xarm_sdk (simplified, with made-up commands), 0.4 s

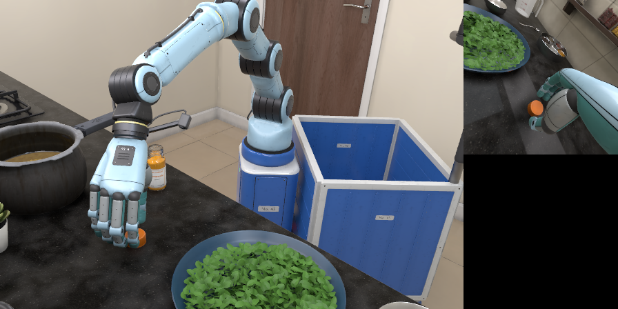R 599 813 33, 0 0 -100, 10 100 0, 52, tips 18 21 148, 25 91 150, 5 92 149, -15 90 145, -33 93 130. Camera 462 1491 541, -5 -89 -46, -100 3 4
arm.set_servo_cartesian([599.3, 813.1, 33.0, -179.8, 0.0, 174.4])
arm.set_gripper_position(387)
arm.move_thumb(17.8, 21.4, 148.1)
arm.move_index(24.9, 90.7, 149.6)
arm.move_middle(4.9, 91.6, 149.2)
arm.move_ring(-14.7, 90.1, 144.8)
arm.move_little(-33.0, 93.5, 130.1)

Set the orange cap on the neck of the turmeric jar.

arm.set_servo_cartesian([598.6, 812.5, 19.8, -179.9, 0.0, 174.5])
arm.set_gripper_position(293)
arm.move_thumb(18.7, 33.6, 145.9)
arm.move_index(24.9, 81.9, 148.2)
arm.move_middle(4.9, 87.3, 149.1)
arm.move_ring(-14.7, 87.4, 144.8)
arm.move_little(-33.0, 89.4, 130.1)
